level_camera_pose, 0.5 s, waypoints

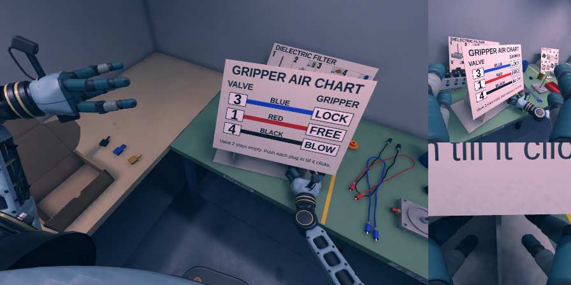R 335 610 370, 28 10 95, 96 0 -28, 53, tips 19 -35 131, 19 34 131, -19 34 131, -19 -34 131. L -177 216 316, 90 7 44, 44 -27 -86, 112, tips 19 66 131, 19 -66 131, -19 -66 131, -19 66 131. Base. Camera 665, 0 79 62, 100 0 0
R584653342528510595596500472053t500500500i500500500m500500500r500500500 L456554329590507544544473414112t500500500i500500500m500500500r500500500 B500500500

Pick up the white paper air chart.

R584652343528510595596500472050t500502500i500498500m500498500r500502500
